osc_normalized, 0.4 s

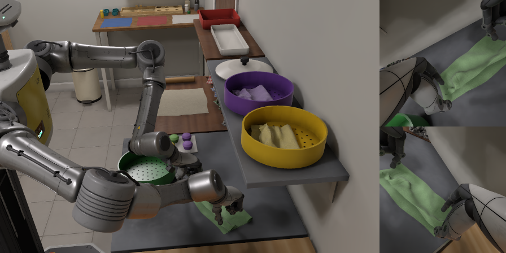R 689 -202 51, -1 0 -100, 78 63 0, 25, tips 14 22 134, 16 79 136, 7 47 80, -11 44 71. L 590 -35 47, 0 0 -100, -91 -41 -1, 26, tips 14 -22 134, 16 -80 136, 7 -47 80, -11 -43 71. Base. Camera 524 -1027 919, 6 84 -54, 100 -9 -3

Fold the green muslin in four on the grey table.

[-0.109, 0.050, 0.087, 0.004, -0.006, -0.172, 0.52, 0.000, 0.000, 0.000, 0.000, 0.000, 0.000, 0.000, 0.000, 0.000, 0.000, 0.000, 0.000, -0.013, 0.087, 0.079, -0.002, 0.002, -0.150, 0.50, 0.000, 0.000, 0.000, 0.000, 0.000, 0.000, 0.000, 0.000, 0.000, 0.000, 0.000, 0.000, 0.000, 0.000, 0.000]
